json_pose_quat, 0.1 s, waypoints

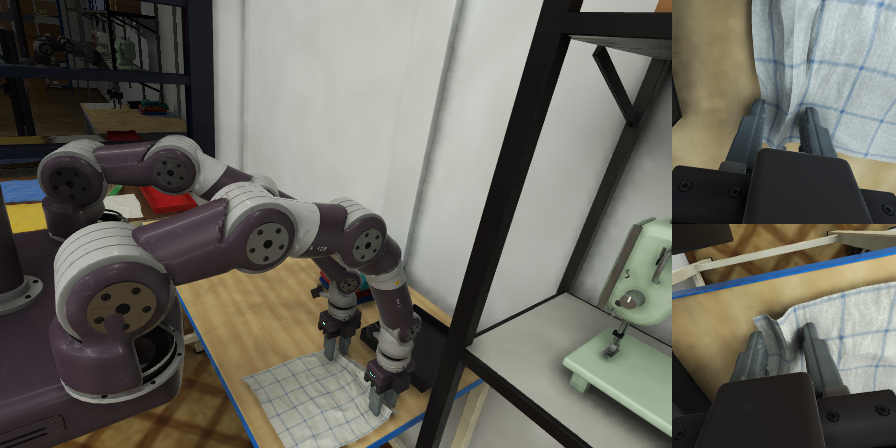R 532 -196 13, 0 0 -100, -100 1 0, 35. L 532 -15 13, 1 0 -100, -100 1 -1, 34. Base. Camera 32 -604 711, 55 72 -41, 82 -56 11
{"right": {"position": [0.532, -0.196, 0.013], "rotation": [0.001, -0.705, 0.709, -0.002], "gripper": 0.035}, "left": {"position": [0.532, -0.015, 0.013], "rotation": [0.004, -0.705, 0.709, -0.005], "gripper": 0.034}, "base": [0.000, 0.000, 0.000]}

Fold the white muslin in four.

{"right": {"position": [0.527, -0.196, 0.009], "rotation": [-0.002, -0.710, 0.704, 0.001], "gripper": 0.030}, "left": {"position": [0.530, -0.014, 0.009], "rotation": [0.003, -0.710, 0.705, -0.001], "gripper": 0.030}, "base": [-0.001, 0.000, 0.000]}
